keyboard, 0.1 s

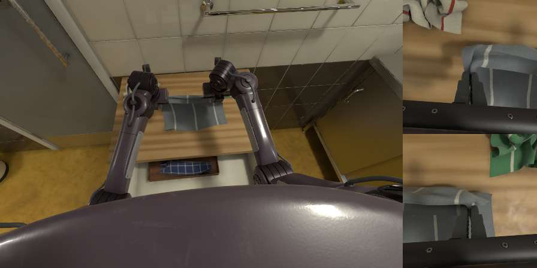R 58 565 478, -4 94 33, 99 -1 14, 4. L -181 564 441, -4 94 34, 100 1 8, 2. Base. Camera 786, 0 88 47, 100 0 0

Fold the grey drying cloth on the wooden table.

R> d2 f4 s6 L> d3 f4 s8
